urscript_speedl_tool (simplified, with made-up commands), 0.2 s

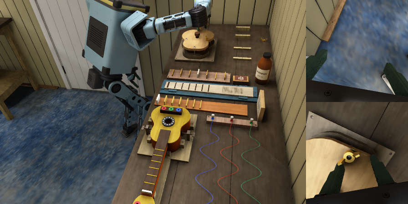R 262 828 1671, 1 100 1, 92 -1 39, 50. L -291 1464 1938, 52 85 -5, -12 1 -99, 110. Base. Camera 1825, -7 66 74, 99 10 0

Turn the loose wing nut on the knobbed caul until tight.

right: speedl(in_tool([0.110, -0.003, 0.002, 0.03, 0.00, -0.03]), a=5)
right: rq_move(138)
left: speedl(in_tool([0.000, 0.000, 0.000, 0.00, 0.00, 0.00]), a=5)
left: rq_move(0)
set_base([0.000, 0.000, 0.00])
